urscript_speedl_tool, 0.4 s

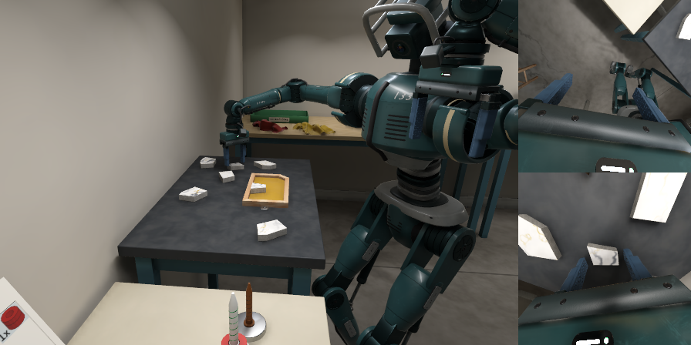R -93 410 1265, 0 100 -1, -78 0 -63, 66. L 312 136 544, 0 100 0, -37 0 93, 110. Base. Camera 444, 0 34 94, 100 -1 0

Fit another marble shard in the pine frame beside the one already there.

speedl(in_tool([0.001, 0.001, 0.017, 0.01, 0.00, 0.00]), a=5) # right
rq_move(126) # right
speedl(in_tool([0.000, 0.000, 0.000, 0.00, 0.00, 0.00]), a=5) # left
rq_move(0) # left
set_base([0.000, 0.000, 0.000])
